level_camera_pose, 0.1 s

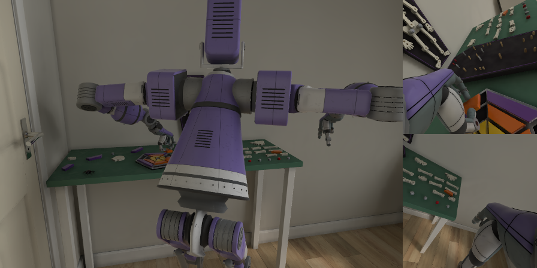R 537 307 1119, 0 100 0, 11 0 99, 72, tips 15 -12 123, 15 106 124, 6 44 74, -10 40 66. L -173 428 1314, 2 100 2, -62 2 -79, 10, tips 18 -29 107, 19 -63 108, 7 -45 63, -10 -42 56. Base. Camera 469, 0 25 97, 100 -1 0
R634577530500600500511500599072t500500500i500500500m500500500r500500500 L457607578502600502438502421010t500500500i500500500m500500500r500500500 B500500500

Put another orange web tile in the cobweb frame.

L456609578501600501438502421000t500493496i501509496
